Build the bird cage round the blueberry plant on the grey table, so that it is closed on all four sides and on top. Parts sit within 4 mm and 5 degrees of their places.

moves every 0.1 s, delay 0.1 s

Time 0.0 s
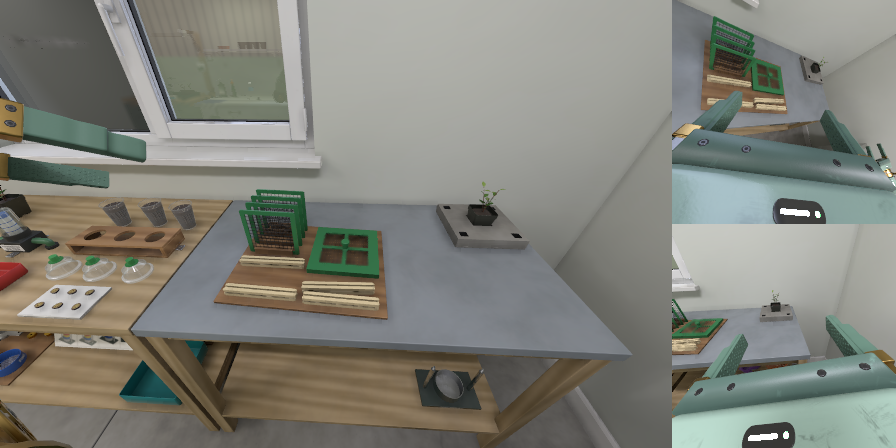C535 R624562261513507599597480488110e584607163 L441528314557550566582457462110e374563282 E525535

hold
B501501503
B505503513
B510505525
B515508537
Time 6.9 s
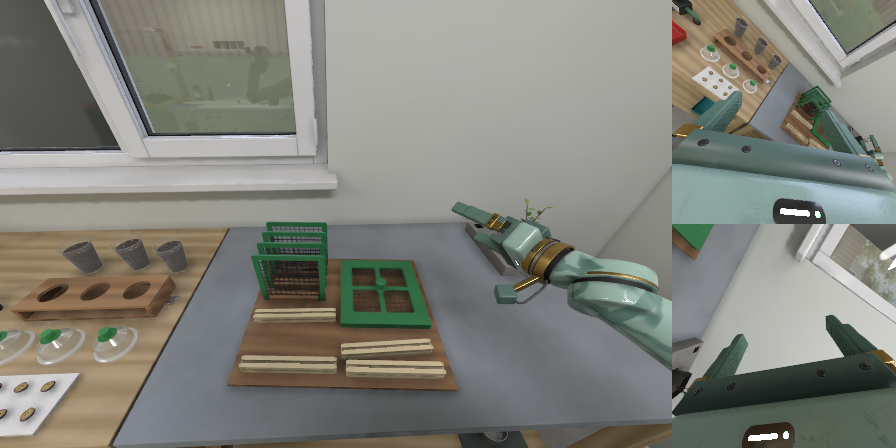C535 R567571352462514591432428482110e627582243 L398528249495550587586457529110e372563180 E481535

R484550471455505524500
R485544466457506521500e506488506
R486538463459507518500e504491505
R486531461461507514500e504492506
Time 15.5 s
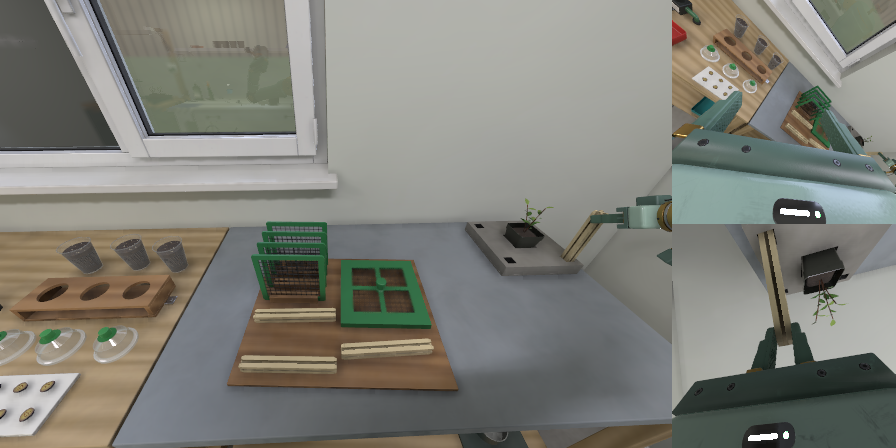C535 R668589378498559580400500497021e627565276 L398528249495550587586457529110e372563180 E481535

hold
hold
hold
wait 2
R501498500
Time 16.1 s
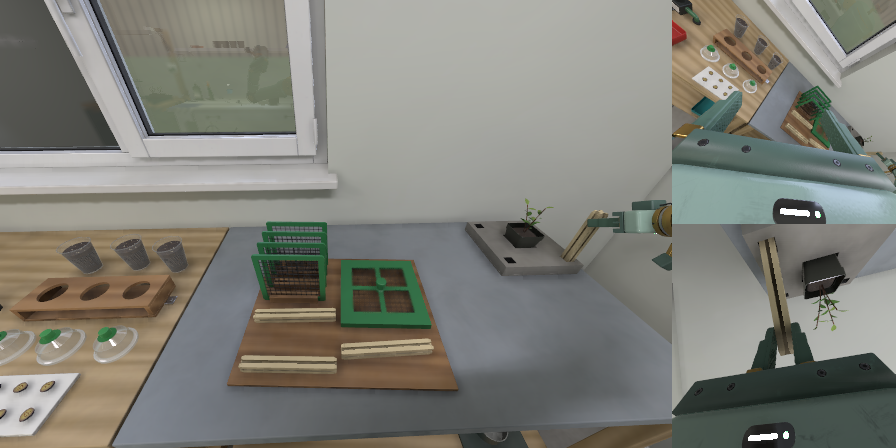C535 R668591378498559580400500497021e627567276 L398528249495550587586457529110e372563180 E481535

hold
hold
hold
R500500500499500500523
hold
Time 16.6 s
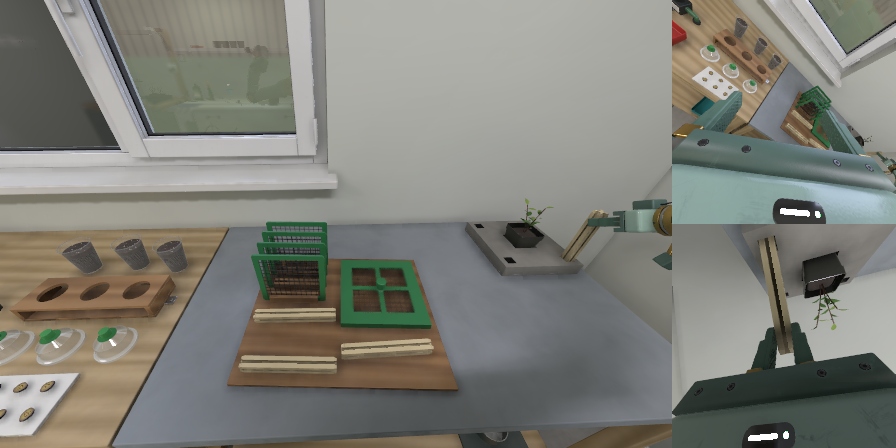C535 R668591378498559580400500497021e627566276 L398528249495550587586457529110e372563180 E481535

R500499499
hold
hold
hold
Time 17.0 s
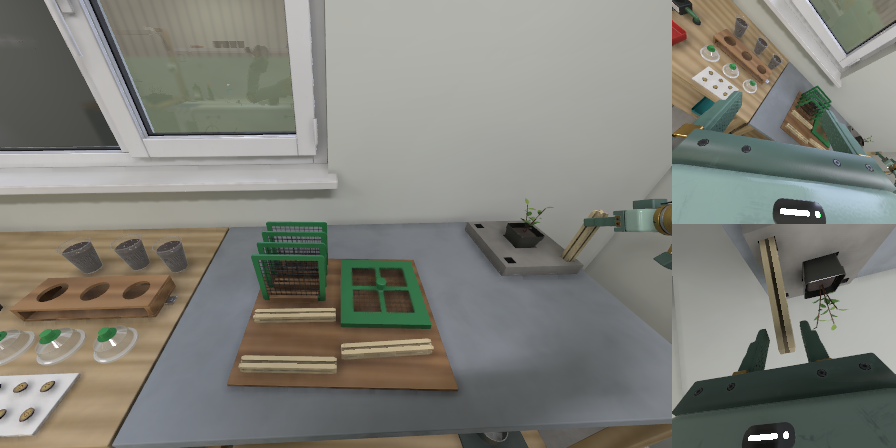C535 R668590378498560580400500497044e627566276 L398528249495550587586457529110e372563180 E481535

hold
hold
R500500499
hold
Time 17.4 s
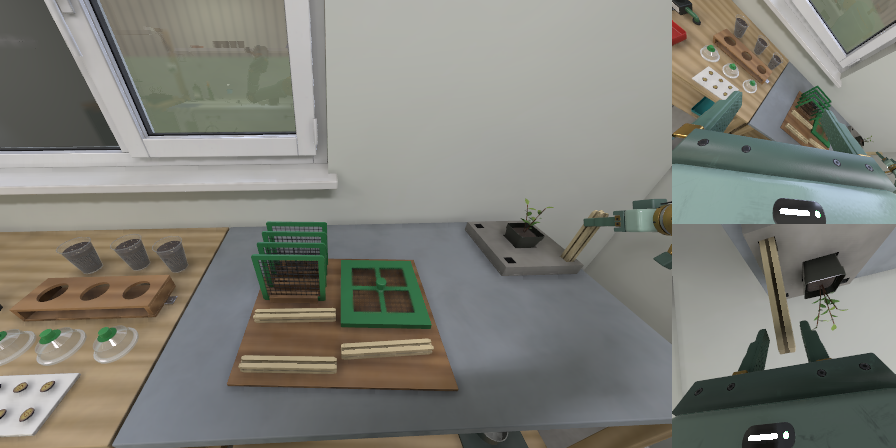C535 R668590378498560580400500497044e627566276 L398528249495550587586457529110e372563180 E481535

hold
R500500500
hold
hold
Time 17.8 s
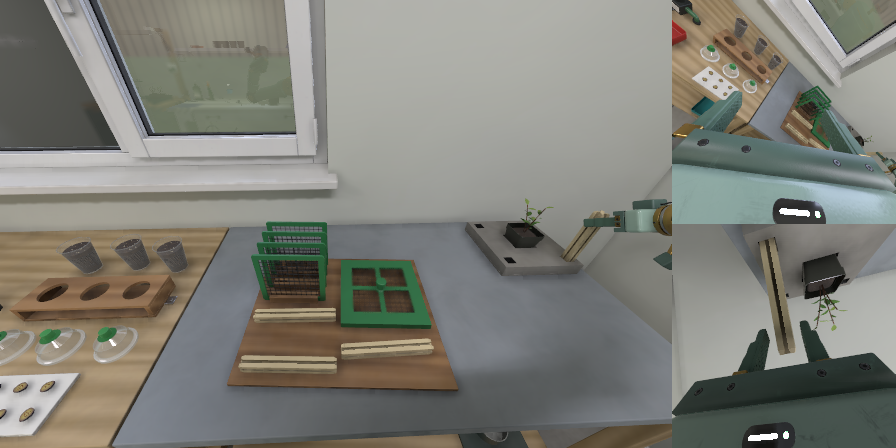C535 R668591378498560580400500497044e627566276 L398528249495550587586457529110e372563180 E481535

hold
hold
R500487500
R498474499
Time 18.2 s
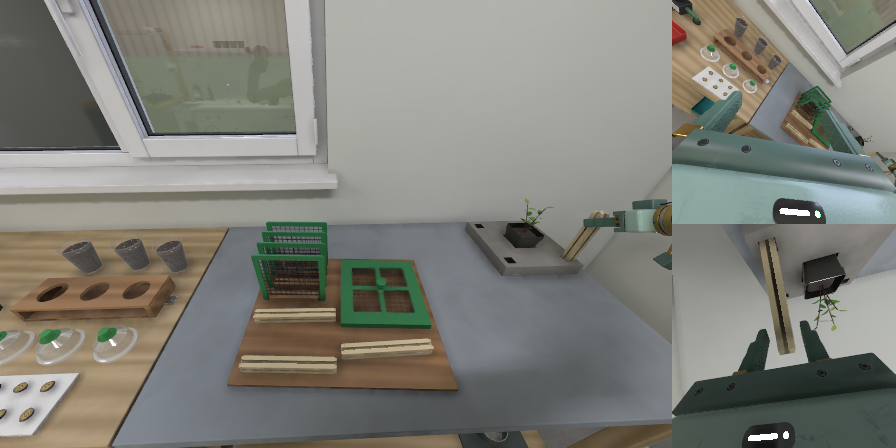C535 R668591378498560580400500497044e627566276 L398528249495550587586457529110e372563180 E481535

R488470493497503503500
R477475488492506507500
R468488484490508510500
R464500482489509511500
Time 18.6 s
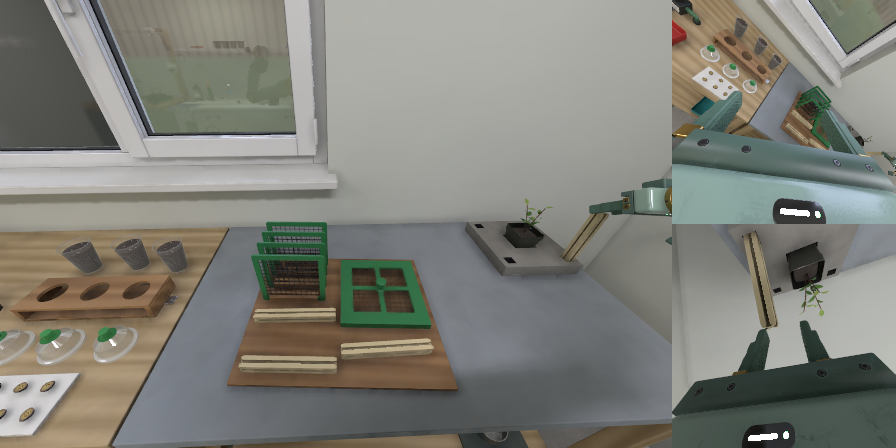C535 R661579375499566575400493504044e629562273 L398528249495550587586457529110e372563180 E481535

R464507481488509511500
R463508480488509511500
R462508480488509511500
R462509480488509511500
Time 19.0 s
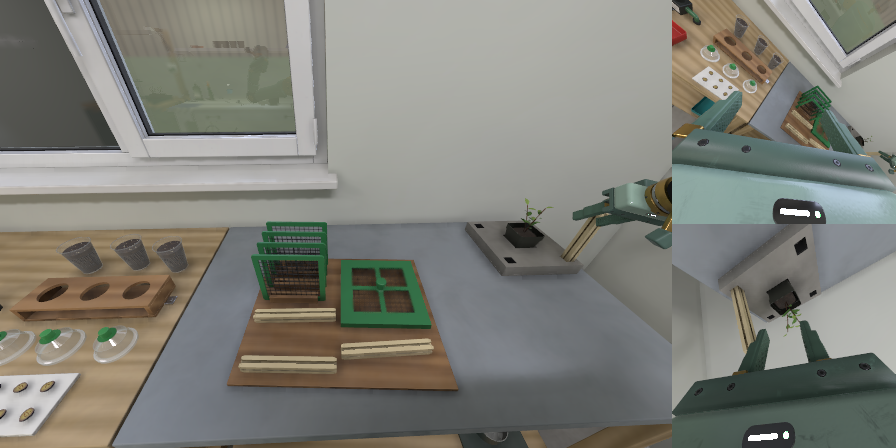C535 R645581366498577563404480521044e630566267 L398528249495550587586457529110e372563180 E481535

R462510480488509511500
R463510480488509511500
R463509481488509512500
R462509481488509512500
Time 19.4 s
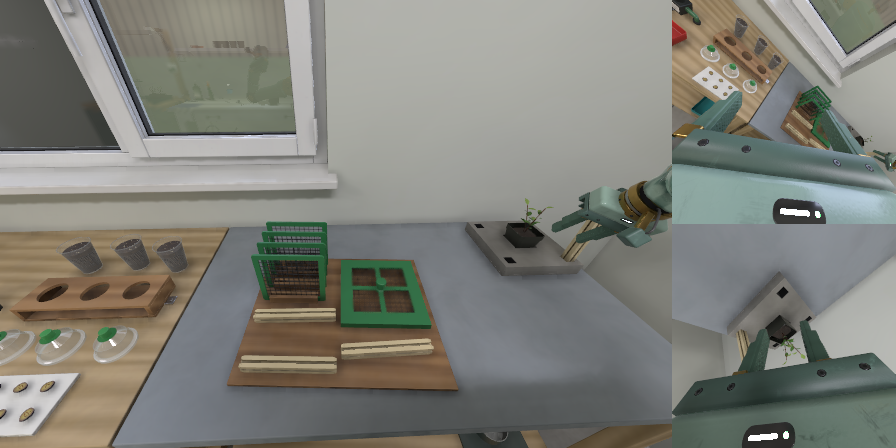C535 R629585358493586550413470539044e631566264 L398528249495550587586457529110e372563180 E481535

R462510480488509511500
R462510480487509511500
R462509480487509512500
R462509480488510512500
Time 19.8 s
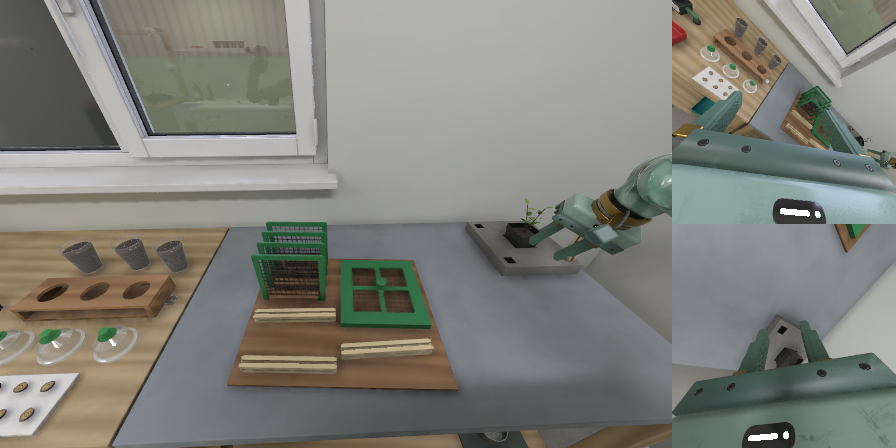C535 R612589350484592535425466556044e632564263 L398528249495550587586457529110e372563180 E481535

R462510480488510511500
R461510481488509511500
R461509481488509512500
R462509481488509512500
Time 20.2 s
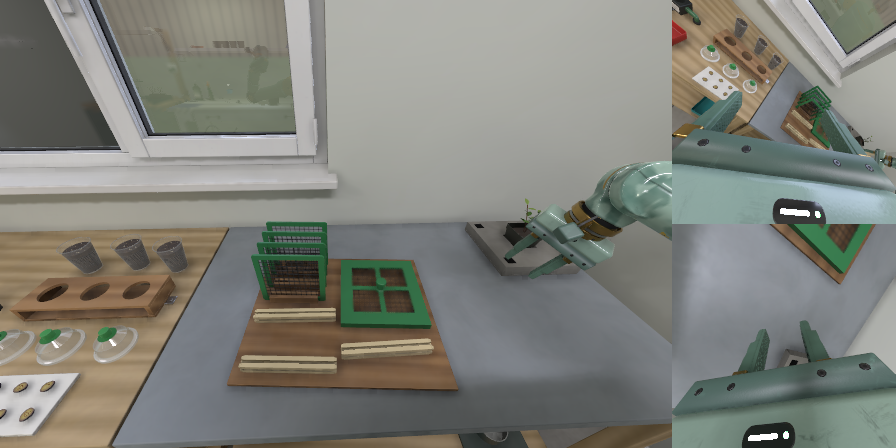C535 R596594341474594522440466572044e633561263 L398528249495550587586457529110e372563180 E481535

R462510481488509511500
R462510481488510511500
R462509481488510512500
R462510481488509512500
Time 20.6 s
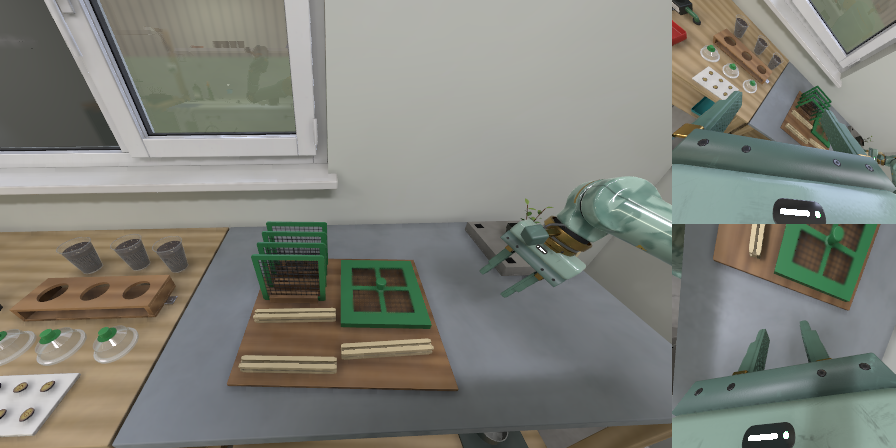C535 R579598333461591511457472586044e633560264 L398528249495550587586457529110e372563180 E481535

R462510482489509511500
R462510482489510511500
R463510482488510512500
R463510482488510512500
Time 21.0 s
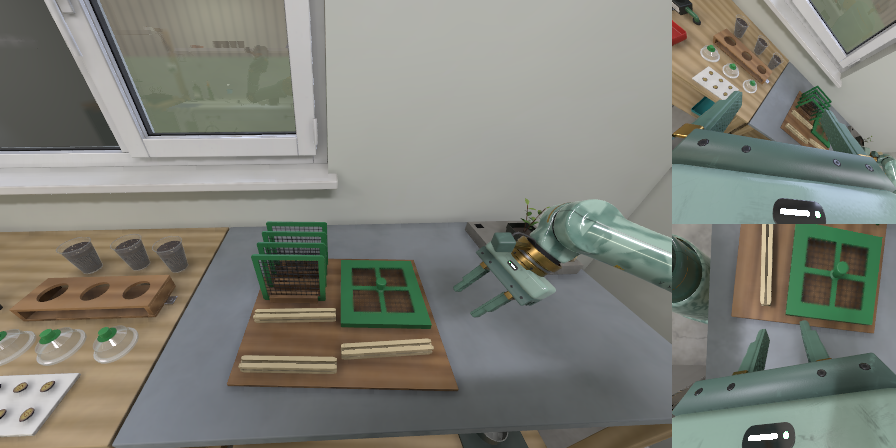C535 R562603325447585502474482595044e633559265 L398528249495550587586457529110e372563180 E481535

R463512483489510511500
R465513484489509511500
R472513488491508510500
R481512492493506507500
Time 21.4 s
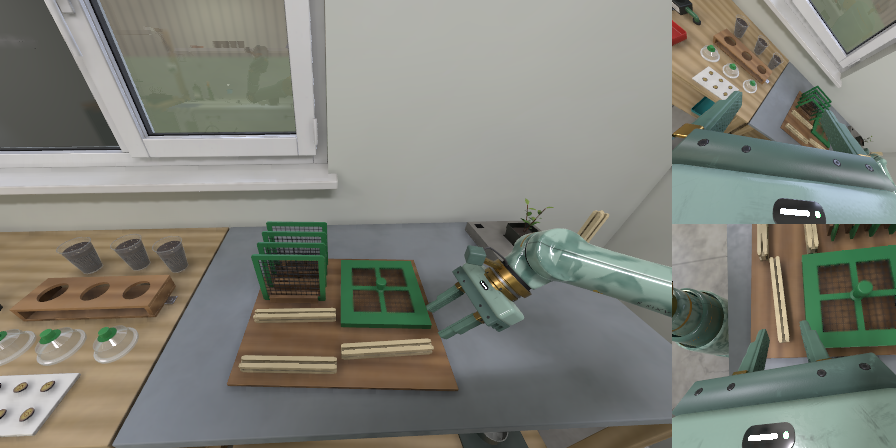C535 R548608319436577497488494599044e632557267 L398528249495550587586457529110e372563180 E481535

R490507496496503504500
R497502499
hold
hold
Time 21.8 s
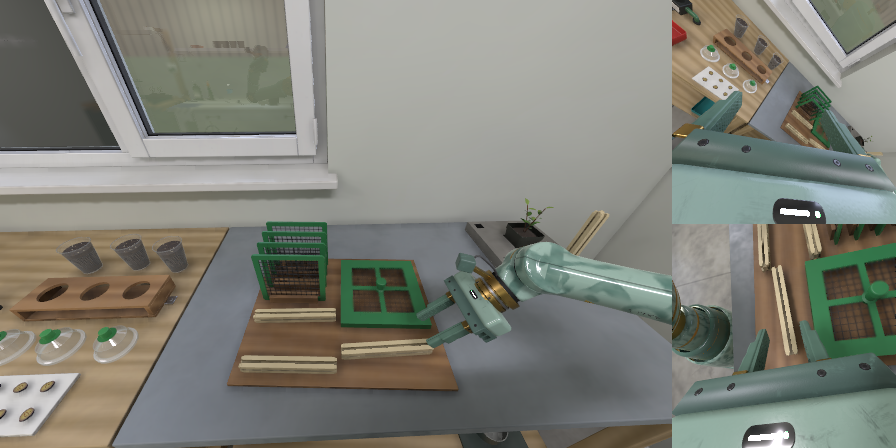C535 R543611317431572495494500600044e632555270 L398528249495550587586457529110e372563180 E481535

R494509499
R489518498
R490523499500501500500
R492526500
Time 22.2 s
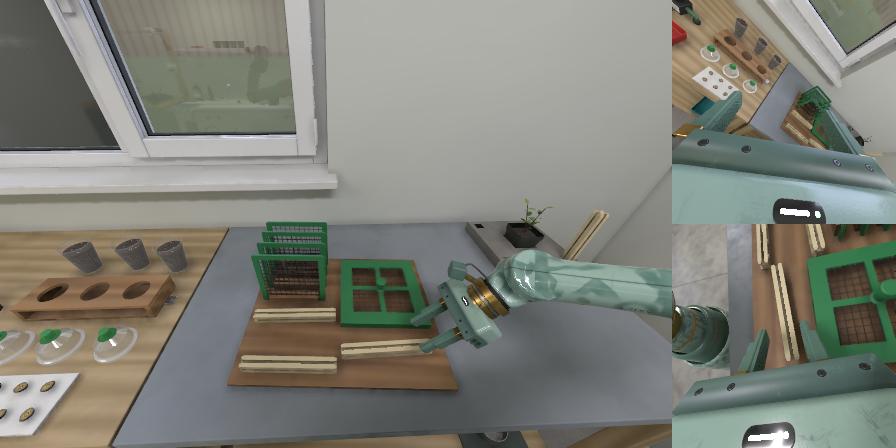C535 R540615316430572495493500600044e630549276 L398528249495550587586457529110e372563180 E481535

R495525499
R498519499
R499510500
hold
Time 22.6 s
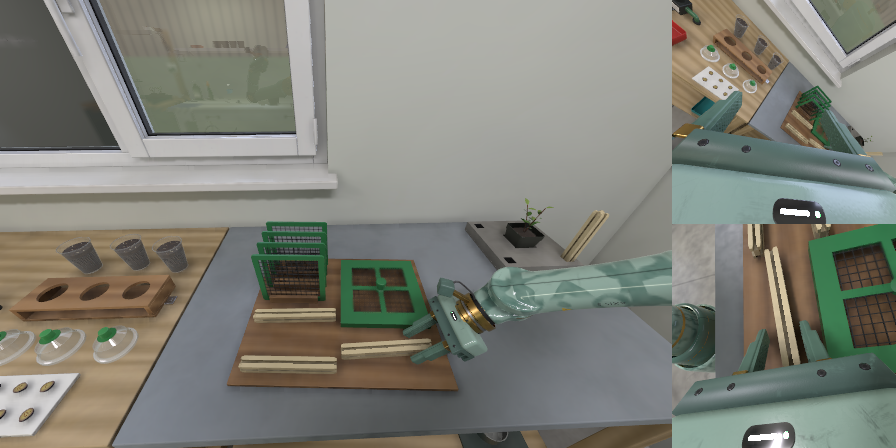C535 R538626316430572495494501600044e624541287 L398528249495550587586457529110e372563180 E481535

R500500500
R501500500500500500460
R500500500500500500460
R500500499500500500471
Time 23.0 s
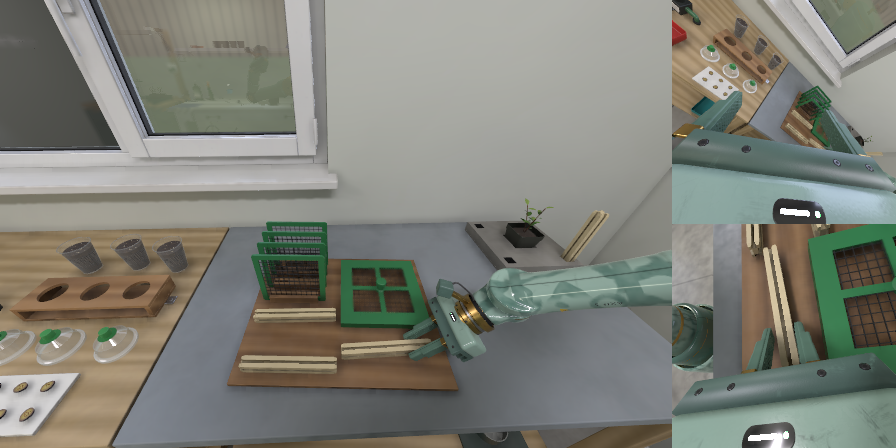C535 R538626316430572496494500600021e623541288 L398528249495550587586457529110e372563180 E481535

hold
hold
hold
R501488500501500499500
R503476501502499499500
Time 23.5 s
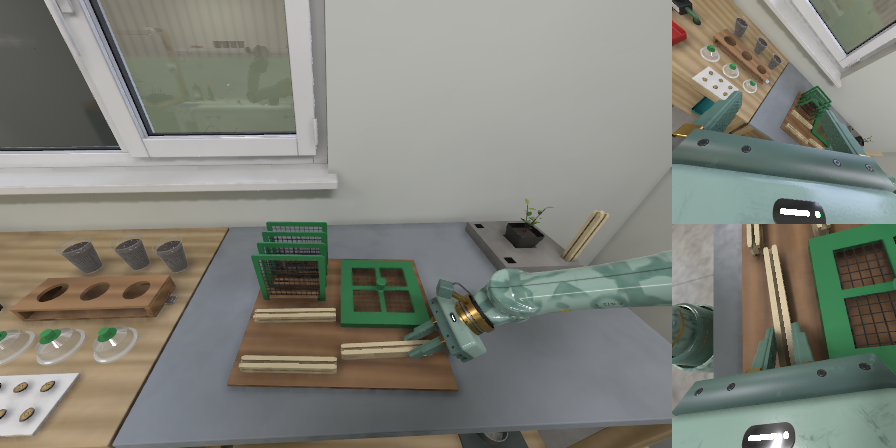C535 R538626316430571496494500600021e623541288 L398528249495550587586457529110e372563180 E481535

R511472501504495497500e520517468
R519475503507491493500e521548455
R525480508510490491500e513551462
R529483512512490490500e505529477
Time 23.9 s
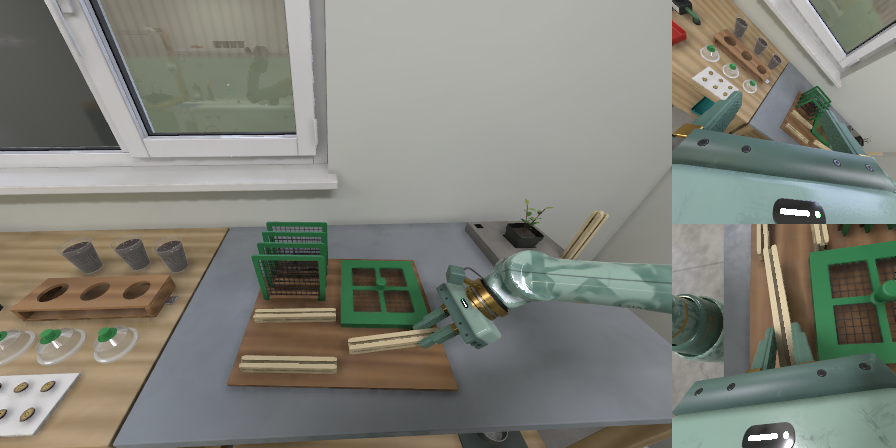C535 R541617316434575496489496599021e630550275 L398528249495550587585457529110e372563180 E481535

R530484513512490489500e502510488
R529485514511490489500e501505494
R529486515511489489500
R529487516511489489500
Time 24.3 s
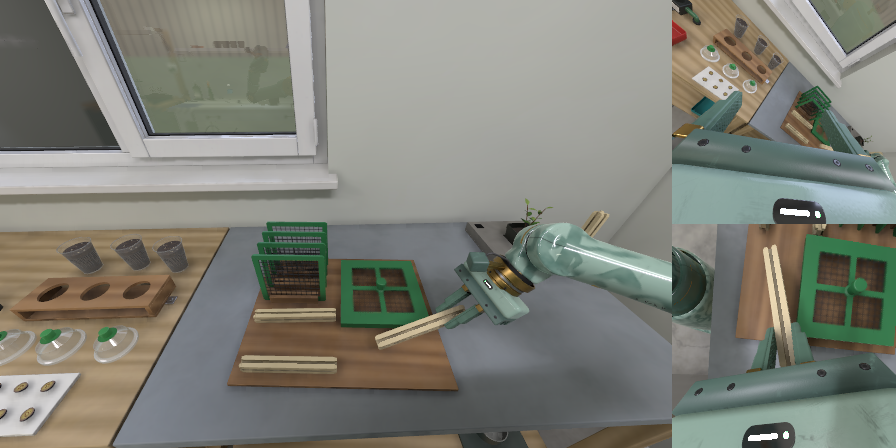C535 R555608322448585501470480593021e632558268 L398528249495550587586457529110e372563180 E481535

R528487517512489490500
R528487518512489490500
R529487519511489490500
R529487519511489489500
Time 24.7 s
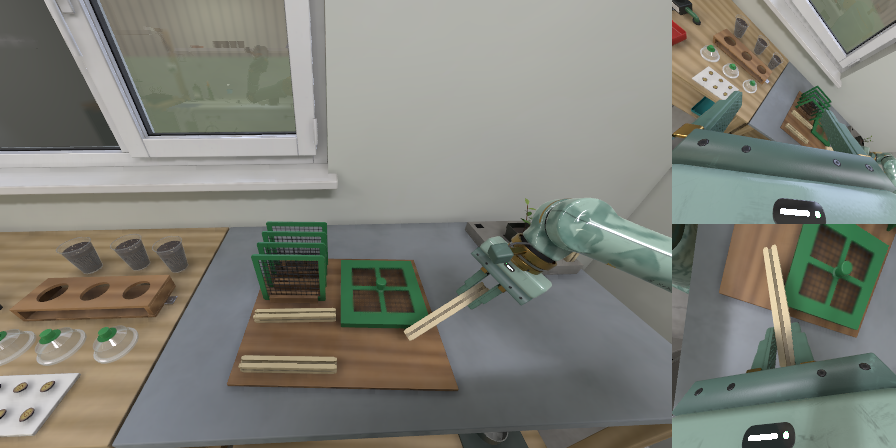C535 R568603330461592509452471583021e632559267 L398528249495550587586457529110e372563180 E481535

R528487519512490489500
R528488520512490490500
R527488520511489490500
R527488521511489489500
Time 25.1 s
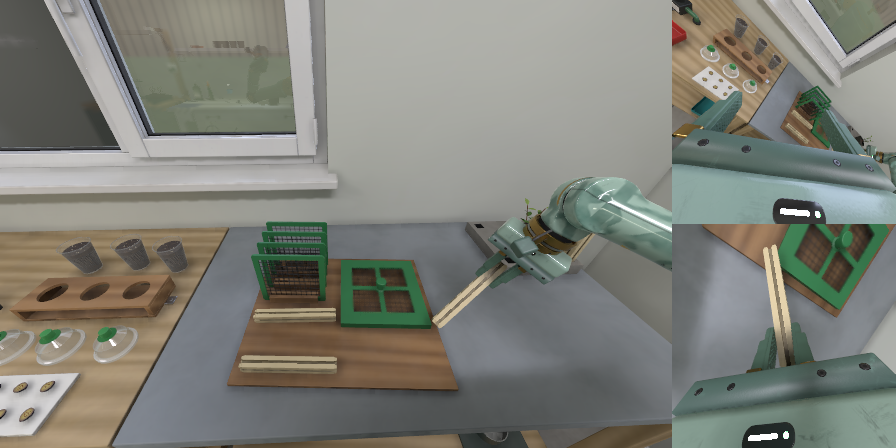C535 R580597339474594520434467568021e632559267 L398528249495550587586457529110e372563180 E481535

R527488521512490489500
R527488521512490490500
R527489521512489490500
R527489521511489490500
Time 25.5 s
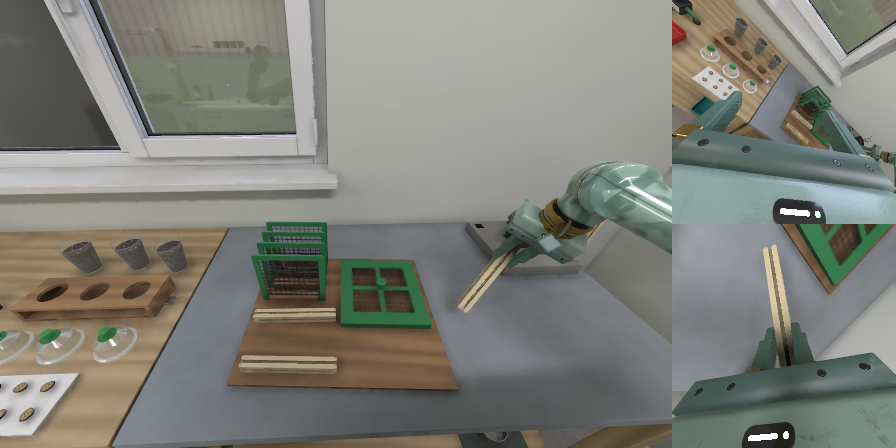C535 R592592348484593533419468550021e632560267 L398528249495550587586457529110e372563180 E481535

R526489522511490490500
R526489522512490490500
R526490522512490490500
R526490522512490490500
